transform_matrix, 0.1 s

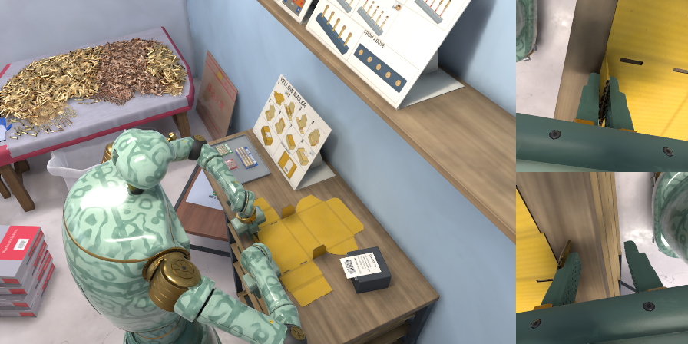R 348 -164 28, 14 1 -99, -99 -2 -14, 50. L 412 54 27, 14 1 -99, 99 3 14, 8. Base. Camera 21 -848 1346, 30 64 -71, 89 -46 -4
right matrix: 0.025 -0.990 0.136 0.348 -1.000 -0.024 0.009 -0.164 -0.006 -0.136 -0.991 0.028; gripper: 0.050
left matrix: -0.027 0.990 0.140 0.412 1.000 0.026 0.009 0.054 0.005 0.140 -0.990 0.027; gripper: 0.008
base: 0.000 0.000 0.000

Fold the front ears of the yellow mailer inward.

right matrix: 0.024 -0.990 0.135 0.375 -1.000 -0.023 0.011 -0.167 -0.008 -0.136 -0.991 0.024; gripper: 0.051
left matrix: -0.026 0.990 0.137 0.413 1.000 0.025 0.011 0.054 0.007 0.137 -0.990 0.026; gripper: 0.007
base: 0.000 0.000 0.001
